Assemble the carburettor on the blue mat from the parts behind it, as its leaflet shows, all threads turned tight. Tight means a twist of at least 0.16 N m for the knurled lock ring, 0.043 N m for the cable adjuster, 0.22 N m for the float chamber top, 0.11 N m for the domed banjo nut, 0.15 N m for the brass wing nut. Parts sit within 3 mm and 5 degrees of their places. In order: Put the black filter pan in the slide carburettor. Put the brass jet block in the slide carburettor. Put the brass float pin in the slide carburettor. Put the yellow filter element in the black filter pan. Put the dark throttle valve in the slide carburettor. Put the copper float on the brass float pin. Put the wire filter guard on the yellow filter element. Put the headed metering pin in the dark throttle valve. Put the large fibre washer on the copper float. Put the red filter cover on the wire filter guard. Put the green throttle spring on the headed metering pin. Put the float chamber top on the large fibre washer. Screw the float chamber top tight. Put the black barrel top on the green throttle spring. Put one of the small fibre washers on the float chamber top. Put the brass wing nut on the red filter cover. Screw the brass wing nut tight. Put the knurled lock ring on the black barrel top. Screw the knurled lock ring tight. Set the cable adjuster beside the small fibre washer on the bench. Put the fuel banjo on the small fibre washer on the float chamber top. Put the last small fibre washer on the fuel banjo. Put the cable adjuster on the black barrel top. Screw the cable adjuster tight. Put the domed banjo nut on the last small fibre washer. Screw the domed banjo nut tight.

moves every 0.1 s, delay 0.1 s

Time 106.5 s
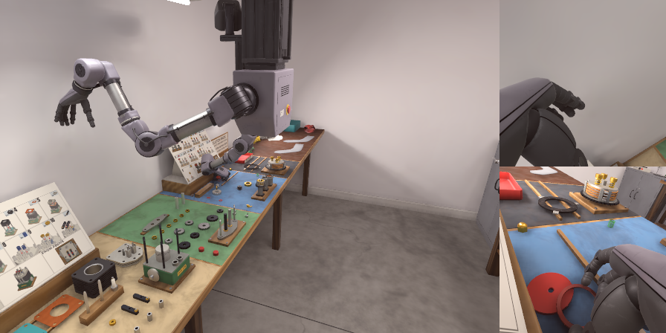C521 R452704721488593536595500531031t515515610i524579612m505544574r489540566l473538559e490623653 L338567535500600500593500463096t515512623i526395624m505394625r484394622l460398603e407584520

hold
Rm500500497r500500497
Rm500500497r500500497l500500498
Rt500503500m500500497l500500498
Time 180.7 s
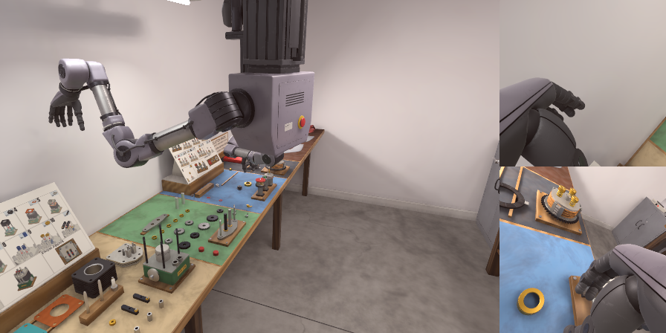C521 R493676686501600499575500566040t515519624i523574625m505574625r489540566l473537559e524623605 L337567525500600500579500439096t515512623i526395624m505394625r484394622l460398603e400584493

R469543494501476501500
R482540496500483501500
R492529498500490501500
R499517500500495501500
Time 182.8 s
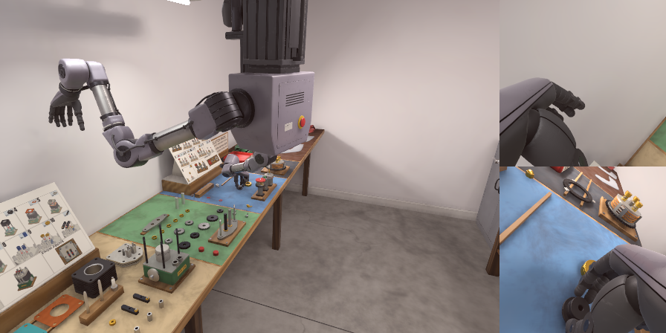C521 R484699685500600500554500584026t515526625i522568625m505568625r489540566l473537559e518622603 L337567525500600500579500439096t515512623i526395624m505394625r484394622l460398603e400583493

Rt500505500i500496500m500501500
Rt500499500i500496500m500501500
Rt500502499i500499500m500499500
Rt501507498i500498499m500496499r500500499l500500499
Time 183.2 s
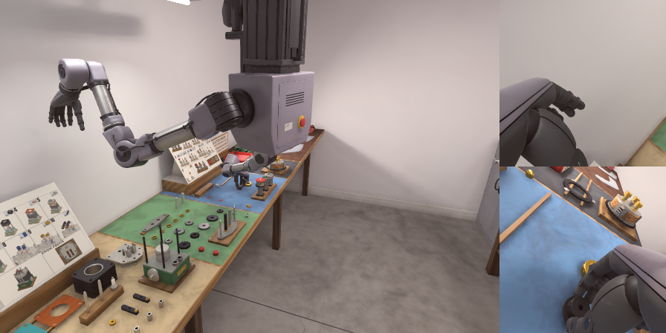C521 R484699685500600500554500584025t515526625i522565626m505568625r489540566l473537559e518622603 L337567525500600500579500439096t515512623i526395624m505394625r484394622l460398603e400583493

Rt501507498i500499499r500500497l500500498
Rt501505499m500497499l500500497
Rt500505499i500498500r500500497
Rt500506499i500497500m500496499r500500497l500500498
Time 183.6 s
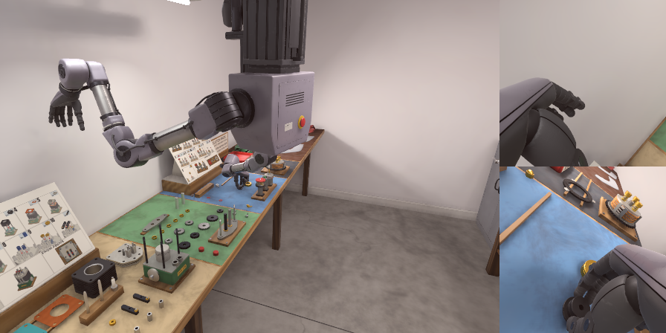C521 R484699685500600500554500584023t515528624i522566625m505567625r489540563l473537557e518622603 L337567525500600500579500439096t515512623i526395624m505394625r484394622l460398603e400583493

Rl500501498
Rt501506499m500497499r500501498
R500499500i500496499r500501498l500501498
R500491500
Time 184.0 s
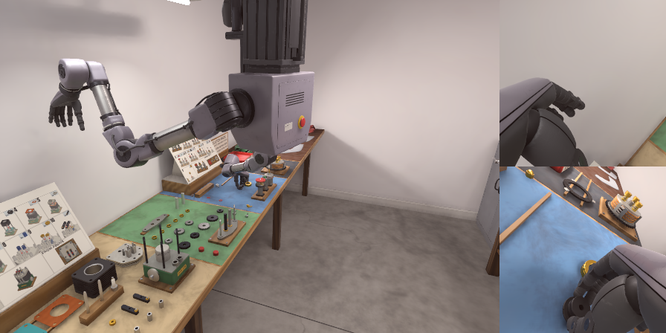C521 R484699685500600500554500584022t515529624i522566626m505566625r488541560l473538554e518622603 L337567525500600500579500439096t515512623i526395624m505394625r484394622l460398603e400584493

R501482500
R505471499500501500500r500501499l500501499
R511462498500503500500
R522459494500504500500t501507499r500501499l500501499
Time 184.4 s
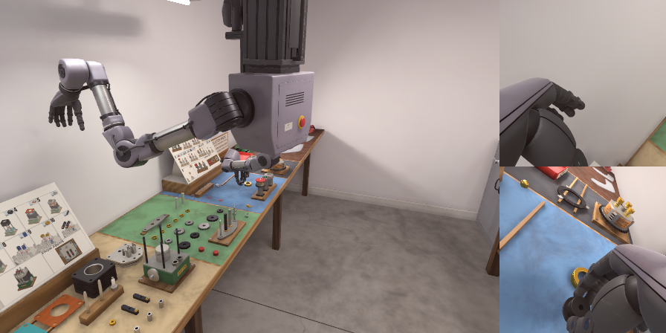C521 R487687684499600501556500583022t515529624i522565625m505566625r488542558l472539553e524625600 L337567525500600500579500439096t515512623i526395624m505394625r484394622l460398603e400583493

R533458491500505500500t501508498
R544464487499505499500i500496499m500497499r500501498l500500499
R550473486499506499500t501508498
R554483485500506499500i500495498l500501499
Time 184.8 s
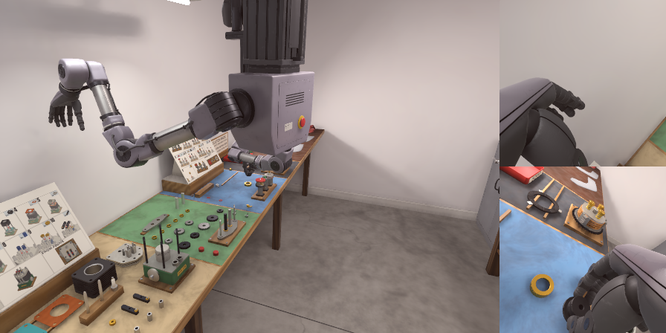C521 R504672679499600501562500579022t515529624i522566625m505566625r488543557l472539552e542629597 L337567525500600500579500439096t515512623i526395624m505394625r484394622l460398603e400583493

R552491485500506500500
R540499488499505500500
R527504493499504499500
R512504497
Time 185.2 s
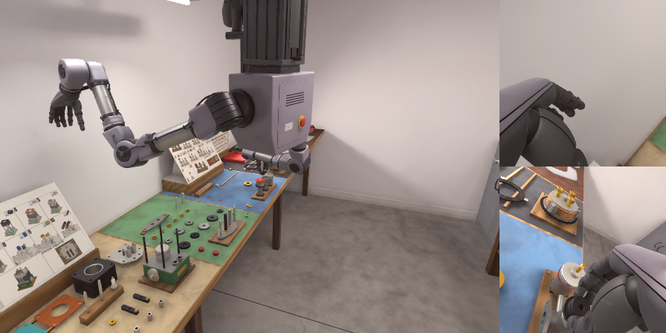C521 R521670674500600500567500574022t515529624i522565625m505566625r488543556l472540551e561628596 L337567525500600500579500439096t515512623i526395624m505394625r484394622l460398603e400583493

hold
hold
hold
R501504501
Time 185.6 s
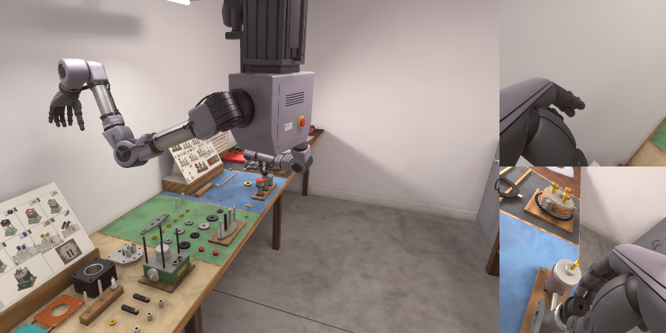C521 R522671674500600500568500574022t515529624i522565625m505566625r488543556l472540551e561628595 L337567525500600500579500439096t515512623i526395624m505394625r484394622l460398603e400583493

R502508501
R501510500
R500510500
R500506500
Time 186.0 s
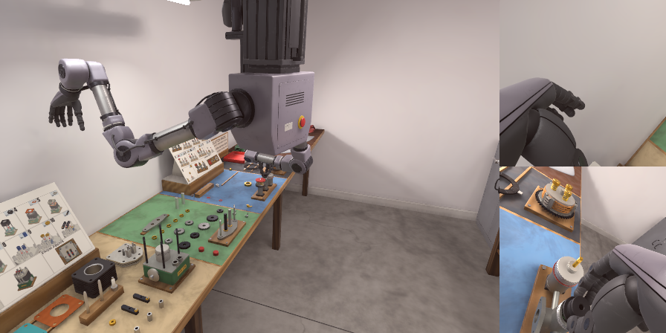C521 R523675674500600500568500574022t515529624i522565625m505566625r488543556l472540551e561628595 L337567525500600500579500439096t515512623i526395624m505394625r484394622l460398603e400584493

hold
hold
Rt500504499i500498499m500498499
Rt501500500i500499500m500499500
Rt500499500i500501500m500501500
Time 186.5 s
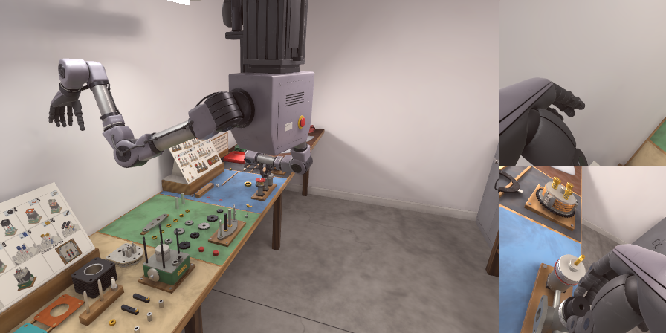C521 R523675674500600500568500574022t515529624i522566625m505566625r488543556l472540551e561628595 L337567525500600500579500439096t515512623i526395624m505394625r484394622l460398603e400584493

hold
Rt500499500i500501500m500502500
Ri500501500m500502500
Rt500497500i500503500m500504500
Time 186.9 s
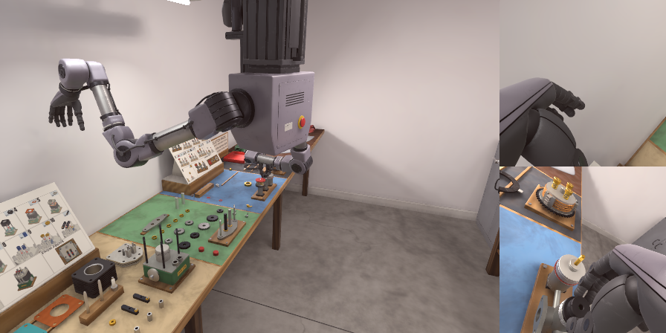C521 R523675674500600500568500574025t515527624i522567625m505568625r488543556l472540551e561628595 L337567525500600500579500439096t515512623i526395624m505394625r484394622l460398603e400583493

Rt500497500m500502500
Rt500497500r500498504l500498504
Rt500498500r500499505l501497506
R500495500i500501500r500499505
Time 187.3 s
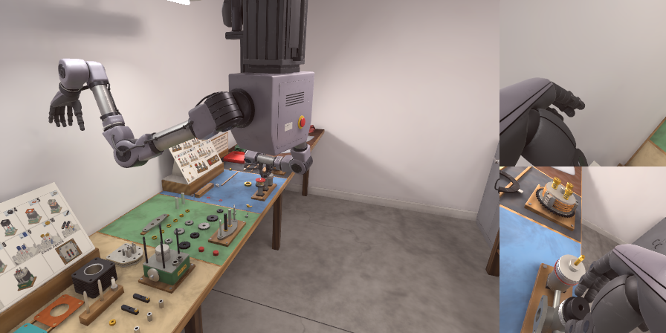C521 R523675674500600500568500574031t515524624i523570625m505570625r488542558l473539553e561628595 L337567525500600500579500439096t515512623i526395624m505394625r484394622l460398603e400583493

R500486500m500501500r500499505l500499504
R500485500r500499504
R500492500r500499504l500500502
hold
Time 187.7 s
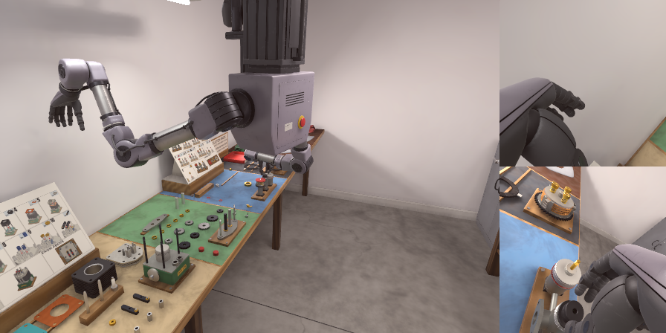C521 R523671674500600500568500574033t515523624i523571625m505571625r489541564l473537559e562628596 L337567526500600500579500439096t515512623i526395624m505394625r484394622l460398603e400583493

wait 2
Rt500499500i500502501m500499500
Rt500491501i501510502m500492496
Rt500479501i502520502m500476477
Rt500471500i503527500m500475462
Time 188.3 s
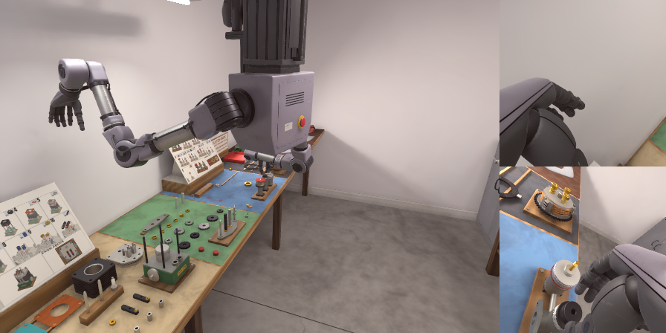C521 R523670674500600500568500574038t515518625i523577627m505566622r489540566l473537559e562628596 L337567525500600500579500439096t515512623i526395624m505394625r484394622l460398603e400583493

Rt500473497i502524497m500485461
Rt500484497m500495476
hold
Rm500499494
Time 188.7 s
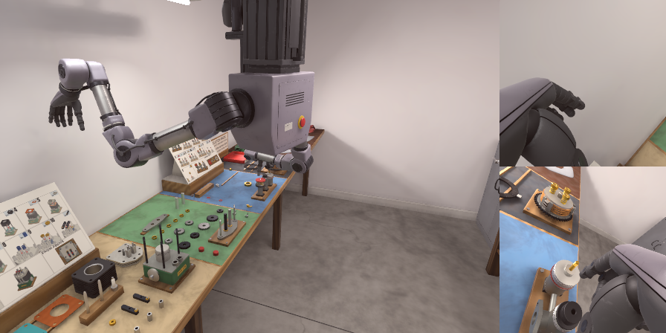C521 R523670674500600500568500574069t515489623i525601626m505544580r489540566l473537559e562628596 L337567525500600500579500439096t515512623i526395624m505394625r484394622l460398603e400583493

hold
R494500499500498500500t500505501i500499500
R485500497500495500500t500508501i499495500m500500499
R471503493500492500500t500511501i499493499
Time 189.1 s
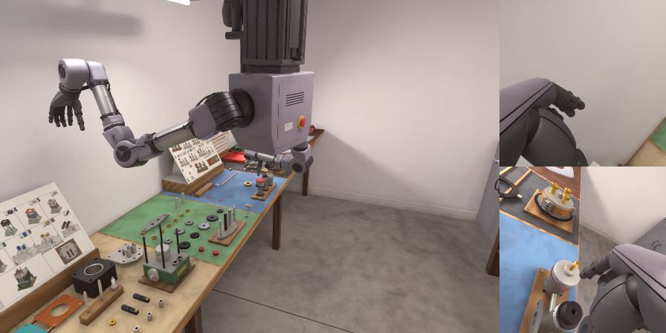C521 R521670674500600500566500575065t515491624i525598627m505543575r489540566l473537559e560629595 L337567526500600500579500439096t515512623i526395624m505394625r484394622l460398603e400584493

R458507490500488500500t500511500i500495498
R448510487500485501500t500510496i500497498
R441512486500482501500t501511491i500496497
R439514485500482500500t500510487i499493493
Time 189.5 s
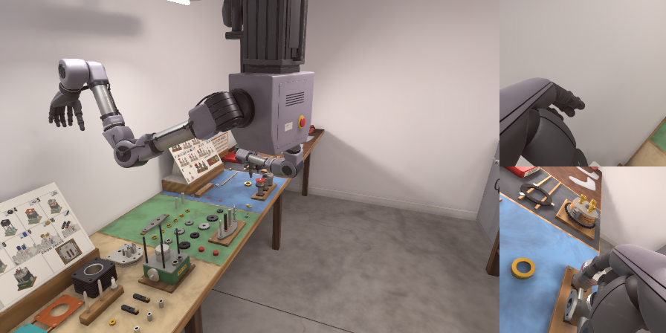C521 R502674669500600500551500586047t515505622i525591626m505543575r489540566l473537559e543632587 L337567525500600500579500439096t515512623i526395624m505394625r484394622l460398603e400584493

R438515485501482500500t500510488i499491489
R438516485501481501500t500510492i500491486
R441517486500482501500t500510497i499491491
R439520486500482501500t500508499i499490496
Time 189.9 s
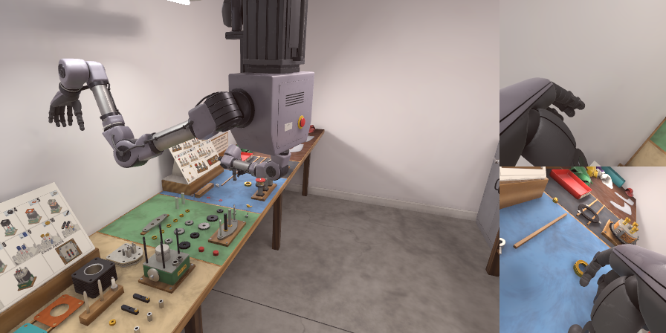C521 R476680663500600500525500597027t516519609i524578612m505543575r489540566l473537559e524630580 L337567525500600500579500439096t515512623i526395624m505394625r484394622l460398603e400584493

R440522486500482501500i499490499
R444525487500482501500i500495500
R448528488500483501500i500496500
R460528490500487501500
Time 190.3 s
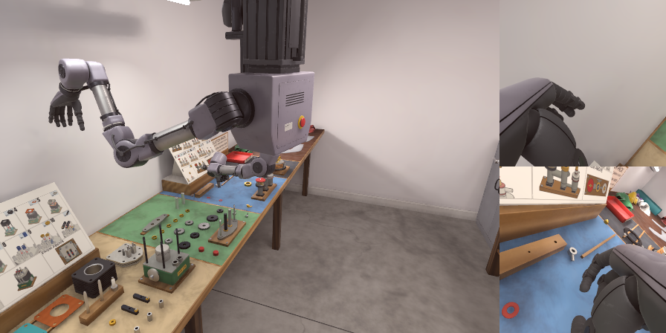C521 R450690658500600500499500600016t516525609i523568610m505543575r489540566l473537559e510625581 L337567525500600500579500439096t515512623i526395624m505394625r484394622l460398603e400584493

R474527494500491501500t500501500
R489520498500495501500t500499499i500498499m500500499
Rt500502499i500496498m500500497r500500497l500500498
R501503501t500501500i500501500m500500499r500499500l500500501
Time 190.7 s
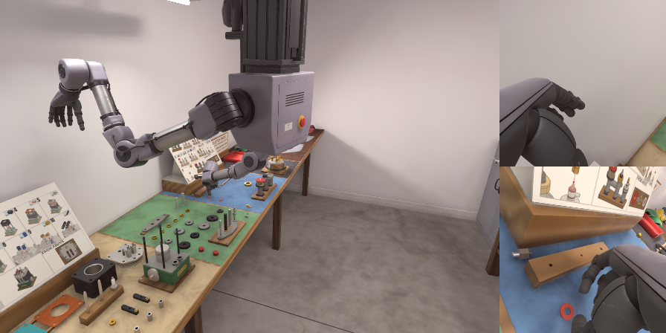C521 R440699655500600500487500599014t516525608i523566609m505543574r489540566l473537559e504622585 L337567526500600500579500439096t515512623i526395624m505394625r484394622l460398603e400584493

Ri500502501m500500501r500500501l500500501
R501500500500500500500l500500501
R501500500
hold
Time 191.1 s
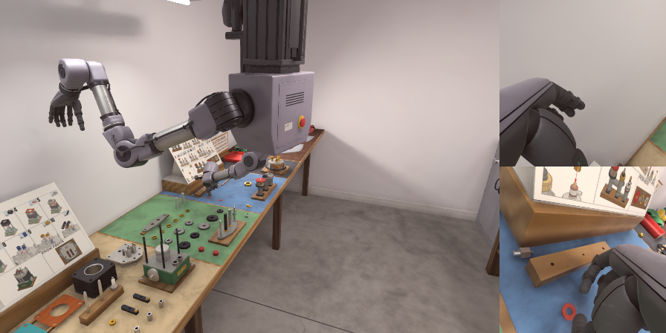C521 R440699655500600500487500599013t516527608i523567610m505543574r489540566l473537560e504622585 L337567525500600500579500439096t515512623i526395624m505394625r484394622l460398603e400583493

hold
R499507501
R499515501
R499515501
